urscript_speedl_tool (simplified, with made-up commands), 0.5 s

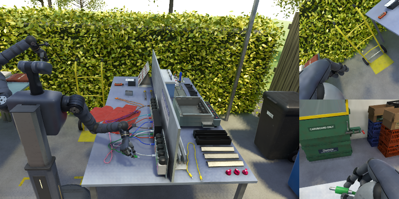R -71 947 1016, 59 77 -25, -38 0 -93, 1, tips 16 36 123, 19 59 125, 7 45 62, -10 43 56, -22 41 51. L -866 492 1602, 0 100 0, 6 0 -100, 96, tips 15 12 123, 21 -106 124, 4 -106 125, -13 -107 122, -28 -104 102. Base. Camera 1081, 2 45 89, 100 -4 0

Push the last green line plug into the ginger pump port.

right: speedl(in_tool([0.035, -0.072, 0.142, 0.40, -0.07, -0.50]), a=5)
right: rq_move(255)
right: set_thumb([0.008, 0.020, -0.015])
right: set_index([0.003, -0.019, -0.015])
right: set_middle([0.000, 0.000, 0.000])
right: set_ring([0.000, 0.000, 0.000])
right: set_little([0.000, 0.000, 0.000])
left: speedl(in_tool([0.000, 0.000, 0.000, 0.00, 0.00, 0.00]), a=5)
left: rq_move(0)
left: set_thumb([0.000, 0.000, 0.000])
left: set_index([0.000, 0.000, 0.000])
left: set_middle([0.000, 0.000, 0.000])
left: set_ring([0.000, 0.000, 0.000])
left: set_little([0.000, 0.000, 0.000])
set_base([0.000, 0.000, 0.000])
